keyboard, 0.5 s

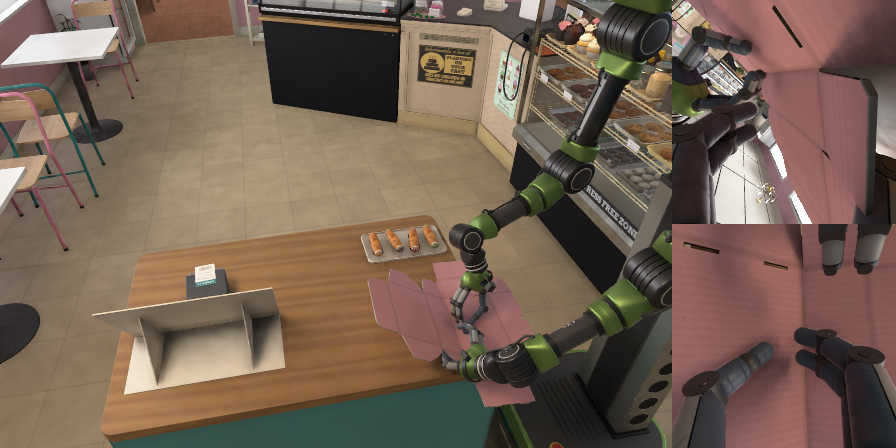R 320 1096 941, -28 78 -56, -89 -42 -15, 19, tips 0 -18 145, 12 18 146, -12 18 147. L 271 1071 851, -19 37 91, -67 63 -39, 58, tips 0 42 145, 12 -33 146, -12 -33 147. Base. Camera 1123, -3 62 79, 100 4 0

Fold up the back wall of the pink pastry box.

R> z26 L> d27 f2 w3 k8 e14 j25 z31 thumb 0 10 -1 index 0 -3 0 middle 0 -3 0
